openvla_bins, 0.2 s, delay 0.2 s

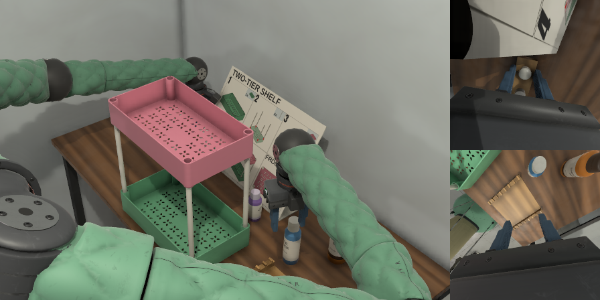R 144 165 1335, 0 80 60, 97 -15 20, 55. L -81 -73 1971, 8 86 50, -80 36 -48, 36. Base. Camera 1879, 0 -80 -60

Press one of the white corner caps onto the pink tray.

128 128 128 128 128 128 126 129 129 128 128 128 128 0 128 128 128
